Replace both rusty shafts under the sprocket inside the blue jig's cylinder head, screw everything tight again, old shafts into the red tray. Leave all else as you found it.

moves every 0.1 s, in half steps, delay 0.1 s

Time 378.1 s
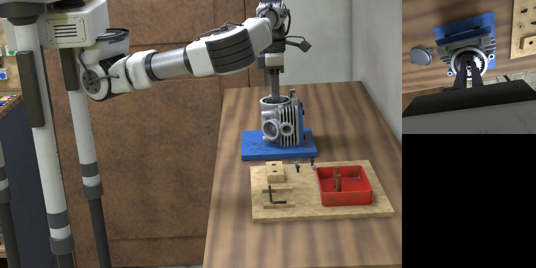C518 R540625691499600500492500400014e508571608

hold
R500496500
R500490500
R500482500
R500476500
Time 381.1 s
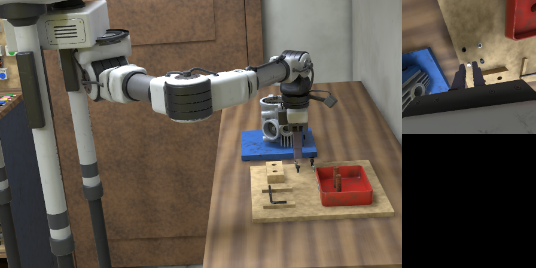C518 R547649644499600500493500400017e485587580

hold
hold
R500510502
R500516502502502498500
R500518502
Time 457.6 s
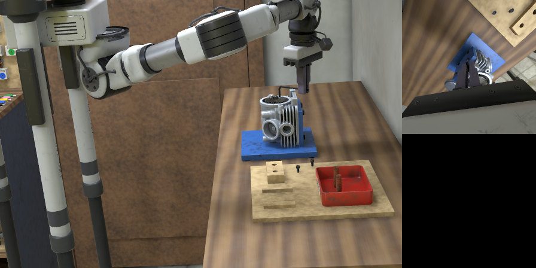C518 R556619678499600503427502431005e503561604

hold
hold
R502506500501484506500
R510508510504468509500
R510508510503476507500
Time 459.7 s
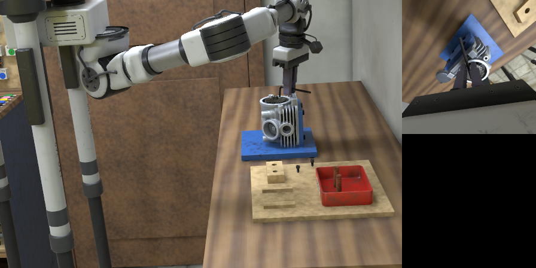C518 R546621688492600506438500421011e506564608

R485502511
hold
hold
R500500500502500500489
hold
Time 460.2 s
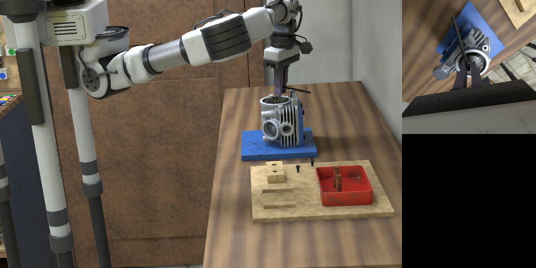C518 R543621691492599507438500422011e506564608

R500500500500500500500
hold
hold
hold
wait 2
R500498502494500490500
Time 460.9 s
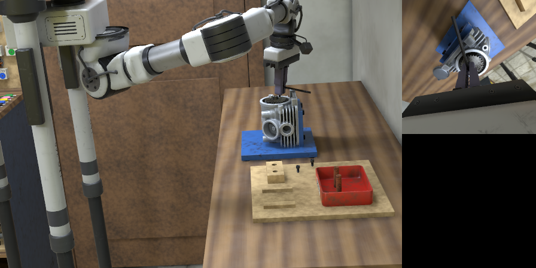C518 R543621691492599507438500422004e506564608

R498494502487500483500
R498488502490500488500
R498482502497492497500e503504503
R500478500500456500500e509528498
R500478500500416500500e510530500
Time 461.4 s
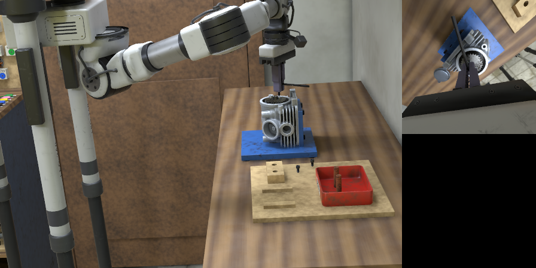C518 R542618691500600500443500418004e507563609

R496484499500396500500e504512501
R496488501500394500500e504510501
R494490501500394500500e506516501
R494492501500394500500e506522499
R494496499500392500500e506524499
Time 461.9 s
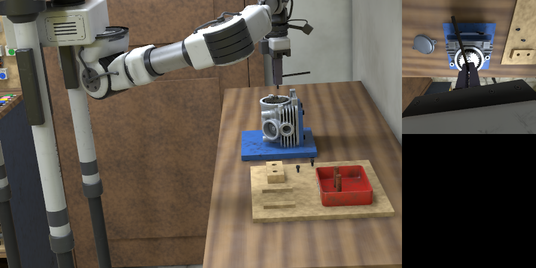C518 R541614691499600500535500406004e508568609

R494498501500392500500
R494500501500394500500e507522504
R494502501500394500500e502508500
R494500501500392500500e498498498
R494500501500392500500e495484497
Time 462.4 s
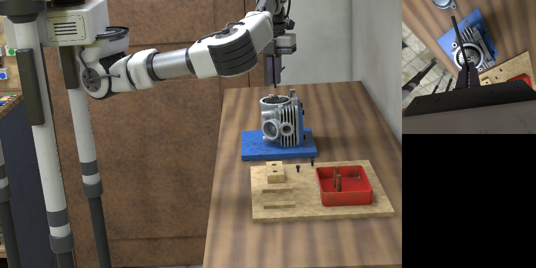C518 R540614691499600500595501469004e509572609

R494500501500392500500e497496495
R494500501500392500500e502514498
R494500501500394500500e498498498
R496500501500394500500e497492497
R496500501500392500500e501510496
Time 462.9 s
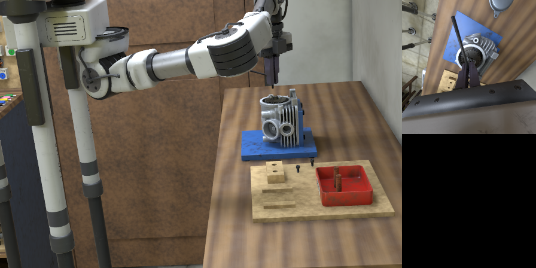C518 R538614692499600500570501571004e509571609

R496502501502392500500e500502500
R496502501502392500500e497492497
R496500499500400500500
R498500500500438500500e502508500
R500500500500478500500
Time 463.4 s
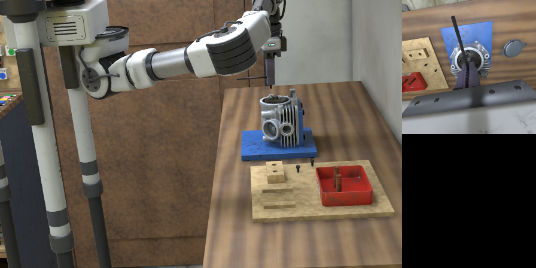C518 R537614692499600500489500599004e509572609

hold
hold
hold
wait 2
R500510500500506500500
R500520500500512500500
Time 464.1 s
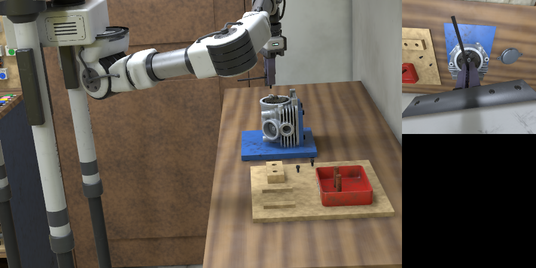C518 R537614692499600500479500598004e509572608

R500520500500512500500
R500516500500510500500
R500512498500506500500
R500508498
R500504500
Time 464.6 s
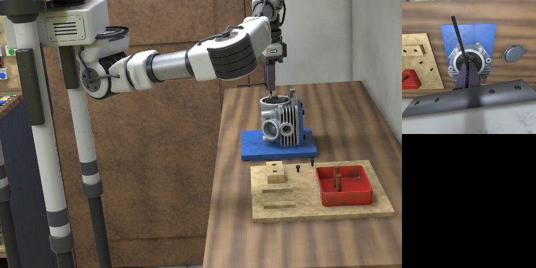C518 R537619692500600500488500599004e509574608

R500504502
R500506502
R500506500
hold
hold
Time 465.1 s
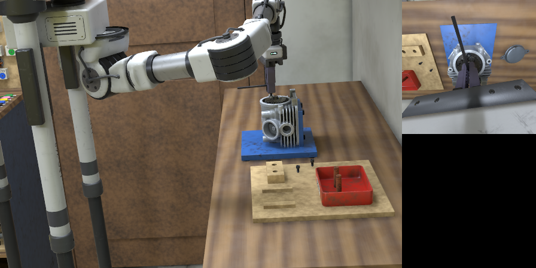C518 R537620692499600500488500599004e509575608

R500502500500548500500e497490497
R500502500500594500500e494476499
R500502500500610500500
R500502500500610500500e493470503
R500502500500612500500
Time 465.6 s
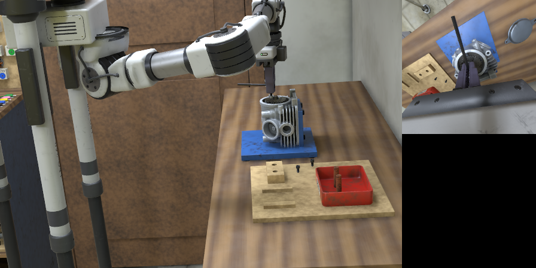C518 R537620692500600500551500586004e508569607

R500502500500612500500e491468502
R500502500500612502500
R500502500500612502500e491466504
R500502500500612500500
R500502500500612500500e498492502
